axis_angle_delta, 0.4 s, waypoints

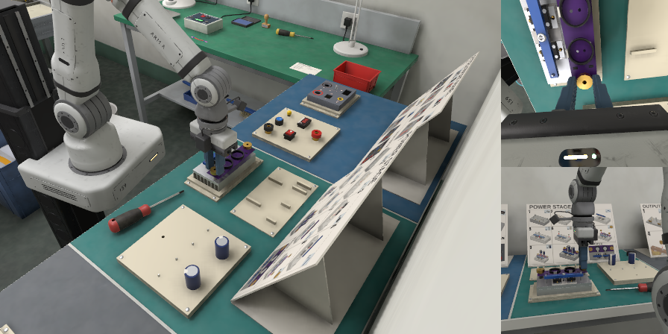R 454 1 78, 0 0 -100, 96 -28 0, 24. Camera 790 -610 671, -28 71 -65, 92 39 3

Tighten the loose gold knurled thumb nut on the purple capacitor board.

position: -0.1 0.0 0.1; rotation: 0.00 0.00 -1.00 51.2; gripper: 0.0
